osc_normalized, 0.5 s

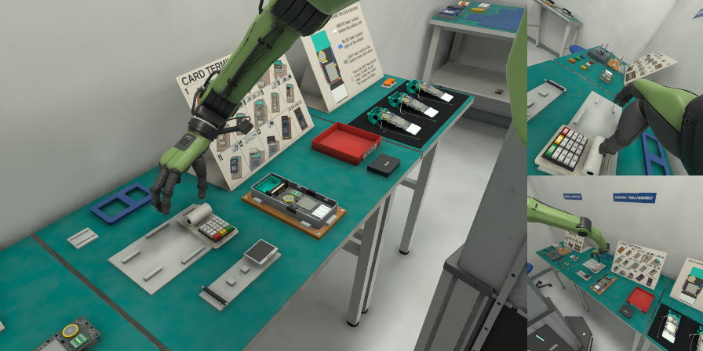R 146 -586 914, 20 9 -98, 97 14 21, 84, tips 15 -3 124, 23 96 125, 6 97 125, -10 40 66. Base. Camera 455 33 1443, -53 -63 -57, -76 65 0

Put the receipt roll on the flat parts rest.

[-0.210, -0.048, -0.042, -0.145, 0.257, 0.060, -0.37, 0.000, 0.046, 0.000, 0.000, -0.039, -0.001, 0.000, -0.040, 0.000, 0.000, 0.000, -0.008, 0.000, 0.000, 0.000]
